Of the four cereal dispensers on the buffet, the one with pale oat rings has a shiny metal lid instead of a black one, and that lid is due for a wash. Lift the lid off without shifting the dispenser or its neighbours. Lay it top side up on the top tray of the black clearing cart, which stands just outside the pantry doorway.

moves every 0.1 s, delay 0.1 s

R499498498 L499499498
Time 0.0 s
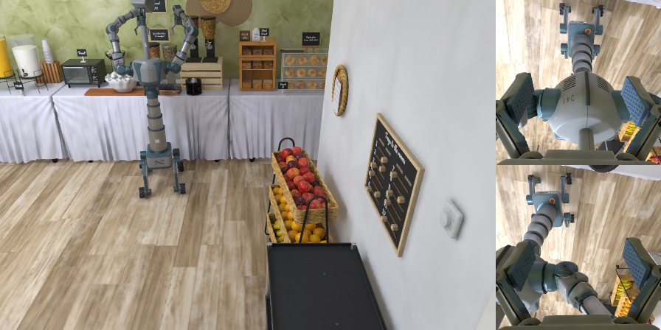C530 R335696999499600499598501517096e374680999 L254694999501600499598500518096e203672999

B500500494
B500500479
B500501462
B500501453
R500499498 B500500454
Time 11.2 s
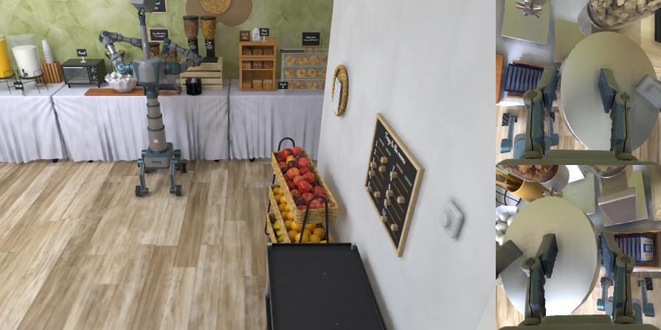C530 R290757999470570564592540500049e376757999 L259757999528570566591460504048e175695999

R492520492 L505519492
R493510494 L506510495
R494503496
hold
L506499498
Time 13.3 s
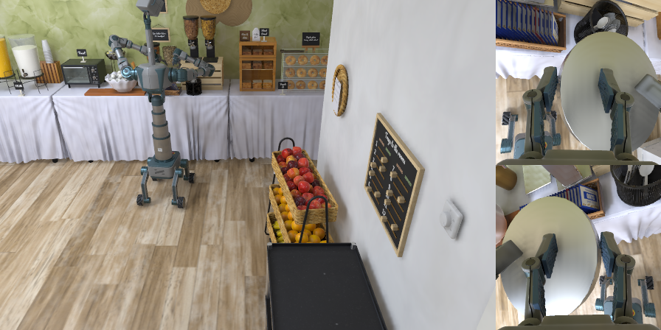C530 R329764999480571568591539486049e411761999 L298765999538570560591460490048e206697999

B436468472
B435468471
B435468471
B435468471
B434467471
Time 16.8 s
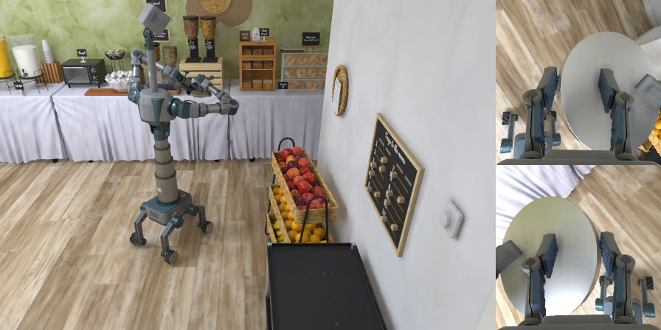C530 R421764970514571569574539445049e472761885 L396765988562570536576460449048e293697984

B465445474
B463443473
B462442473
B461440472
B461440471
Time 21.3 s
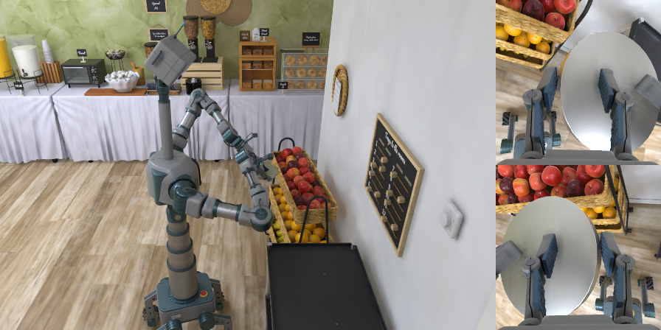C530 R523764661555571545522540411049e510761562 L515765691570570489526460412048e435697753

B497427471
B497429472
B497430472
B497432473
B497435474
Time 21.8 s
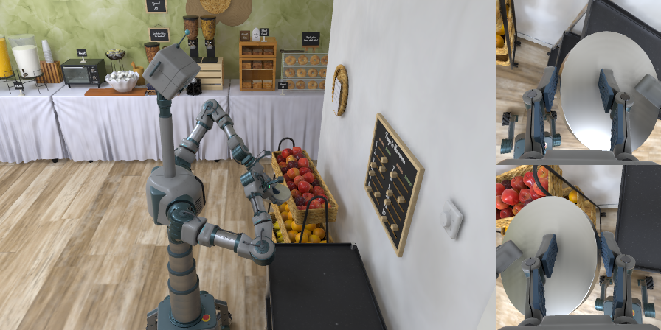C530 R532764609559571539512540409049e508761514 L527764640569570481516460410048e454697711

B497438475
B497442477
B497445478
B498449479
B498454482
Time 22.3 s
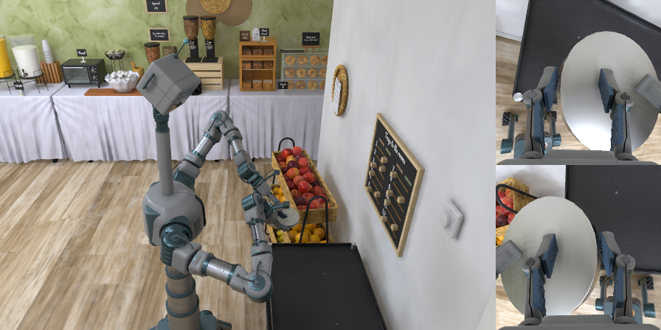C530 R534764566562571534504540408049e502761475 L532764597567570475508460409048e465697676

B498459484
B499465486
B499470488
B499475490
B500481492
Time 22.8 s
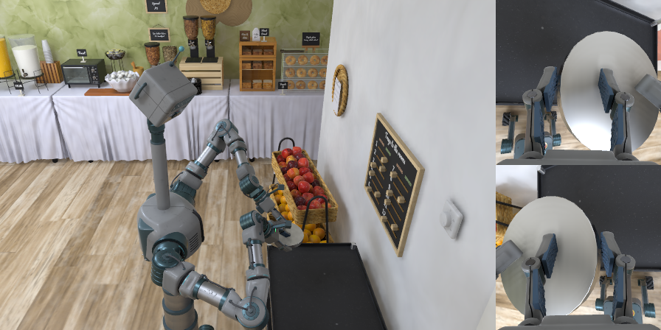C530 R534764539564571530499540408049e498761452 L534764570565570471503460408048e471697655

B500487495
B500494497
hold
hold
hold
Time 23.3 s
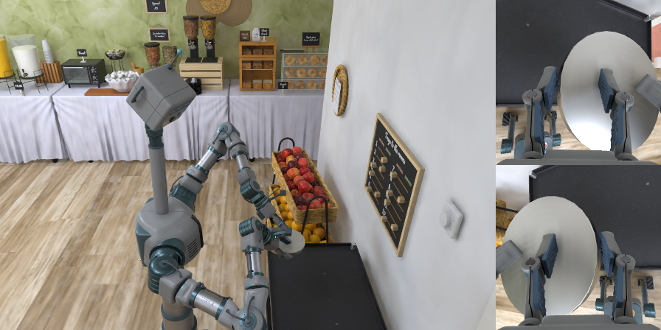C530 R534764533565571529498540408049e497761448 L534764564565570470501460408048e472697651

hold
hold
hold
R499499501500500500500 L499499497500500500500
R499499503 L499499497
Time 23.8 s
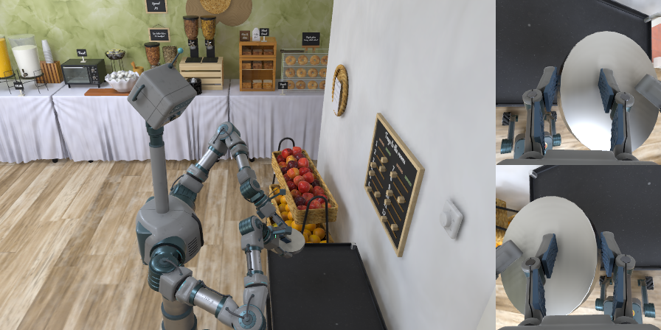C530 R534764534565571529498540408049e496761447 L534764565565570470501460408048e472697651

R499499504
L498498496
hold
hold
R502505505499498499500 L503504494501502500500
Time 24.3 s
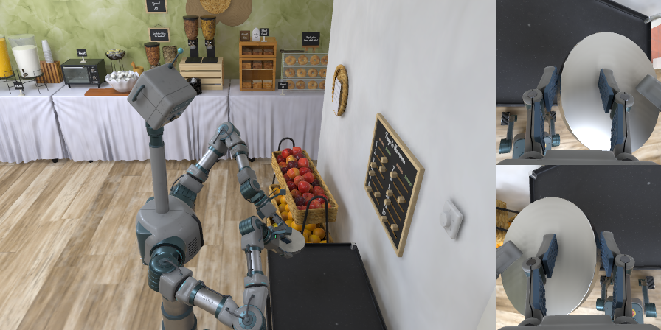C530 R534764533565571529497540408048e496761447 L534764565565570470502459409048e472697651

R507513507499497499500 L508510493502503500500
R512518507 L512516493
R515521507 L515519493
R517525507 L517523493
R519528508 L520526493e523516486
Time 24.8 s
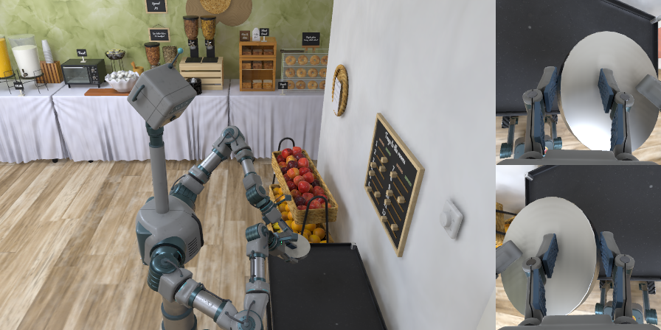C530 R542774533565570529498540409048e494768446 L542774565564571471502460408048e480703649

R521531508 L522529493e524520488
R523534508 L524531493e527532493
R524534508 L524532493
R524534508 L524532493
R523534508 L524532493
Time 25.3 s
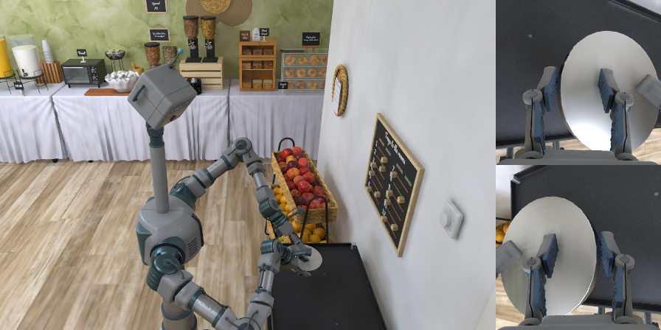C530 R556792533565570530498540409048e492777447 L556792565564571471502460408048e491718646

R522535508 L523532493
R522535508e502511511 L523532492
R521535508 L522533492e518536488
R518537508 L519534492e516538489
R514538508 L515535493
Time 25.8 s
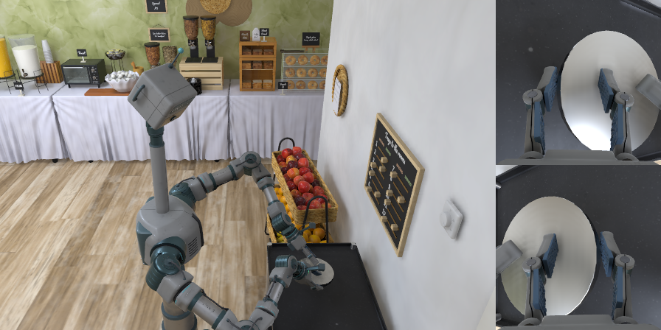C530 R569812533565570530498541409048e491784450 L569812565564571471502461408048e499735642

R509535508 L510533492
R504532508498498500500 L506530492
R501528508 L502525493
R499524508 L500521493
R497520508 L498517492
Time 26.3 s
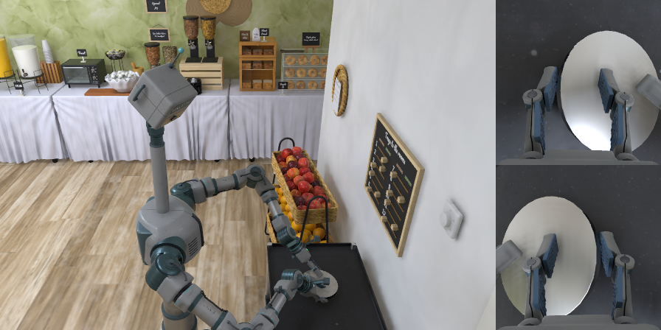C530 R574828533565570530498541409048e490791454 L573829565564571471501461408048e502748639

R496515508 L498513492
R496510508 L498508492
R497506508 L498503492
R497504508 L498501492
hold
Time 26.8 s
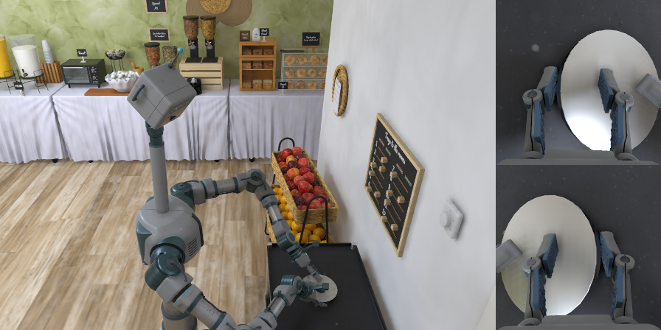C530 R573833533565569531499541409048e488794454 L573833565565570470500461408048e503752639

hold
R497500506 L498499494
R497499505498499501523 L498497496499500501524
hold
R498499504 L499497497500500500500
L499498500
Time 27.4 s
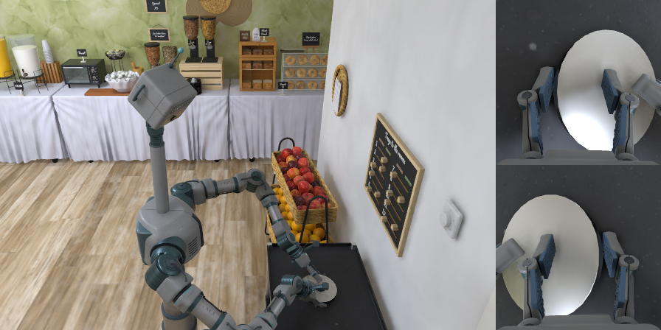C530 R573833535564570531500540409068e489793455 L573833564564570470500461408070e503752639

R498498499 L499497500
R499492499 L498492500
R499484499 L498484500e500487499
R497473500e506487497 L496474500e499478499
R492465500e506484495 L492466500
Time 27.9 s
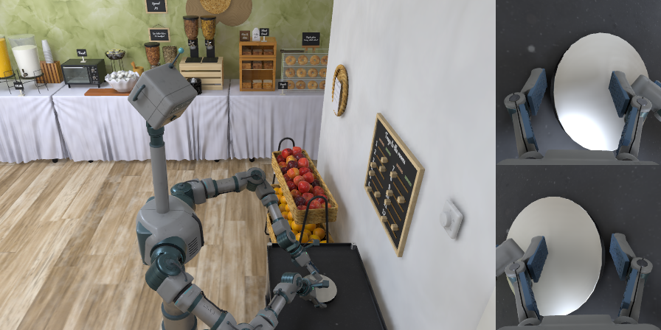C530 R573829534564570530500539408071e490790453 L573829564564570470500461408072e502746639

R478465500e501488490 L479466500
R464471500e496493486 L464471500
R455480500e492499485 L454480500
R450488500e489503485 L450488500
R450493500e489504488 L450493499
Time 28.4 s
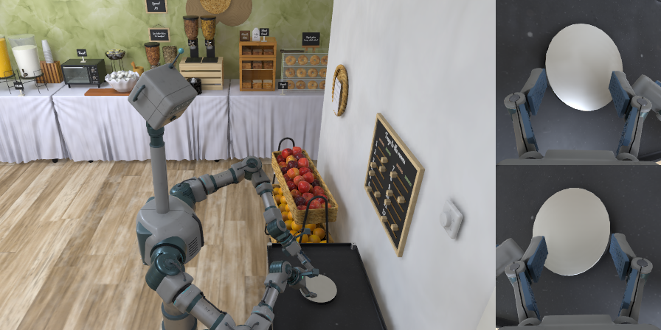C530 R556814534564570530500539408071e487787446 L557814564564570470500461408072e497738648

R453494501e491504491 L453495499
R460495501e494503494 L460496499
R469497500 L469496499
R484498500 L484497500
R495499500500500500500 L495499500
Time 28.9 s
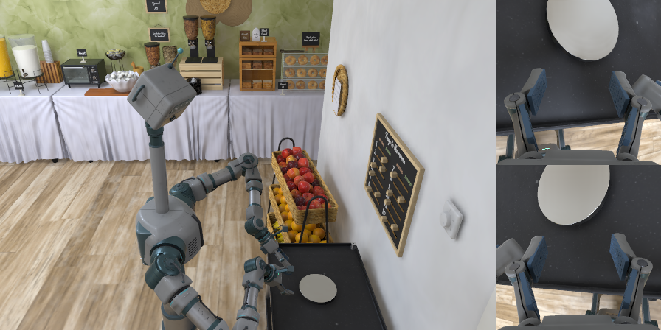C530 R536812534564570530500539408071e483789442 L536811564564570470500461408072e495737652

R499499501
hold
hold
hold
R498498500 L498499499
R498497501 L498499498
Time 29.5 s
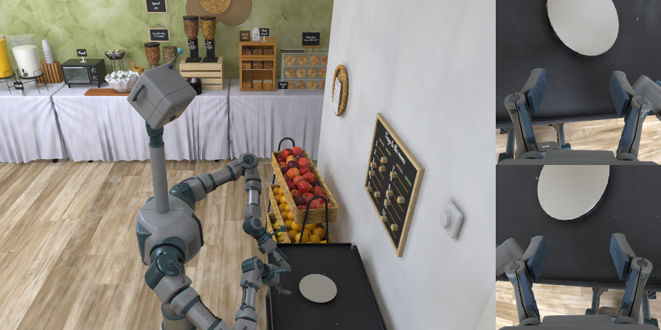C530 R535812534564570530500539408072e483789442 L536812564564571470500461408072e495738651

hold
L499498500
hold
hold
hold
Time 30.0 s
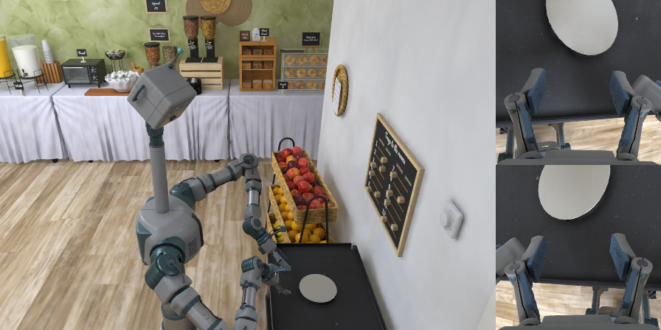C530 R535811535564570530500539408071e483789442 L535812563564571470500461408072e495738651

hold
hold
hold
hold
hold
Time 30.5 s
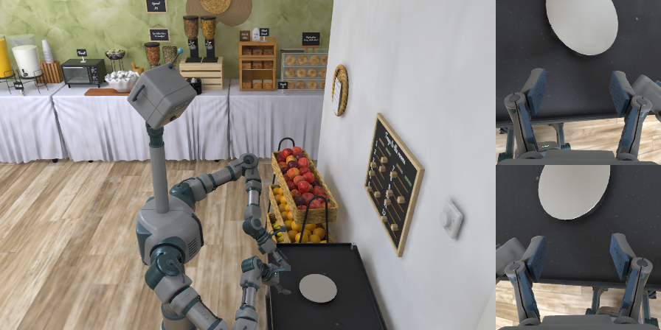C530 R535811535564570530500539408071e483789442 L535812563564571470500461408072e495738651

done
